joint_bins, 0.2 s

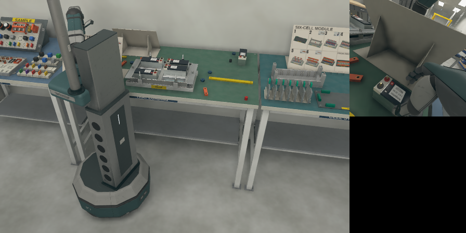R joints 47 68 48 104 -152, 402 -405 939, -28 -11 -95, -36 93 0, 70, tips 15 4 124, 21 89 125, 4 89 125. Torso joints 683. Base. Camera -1164 1079 1947, 39 -68 -63, -87 -49 -1

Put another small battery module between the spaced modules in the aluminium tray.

128 134 129 121 128 188 128 128 128 128 128 128 128 128 128 128 128 128 128
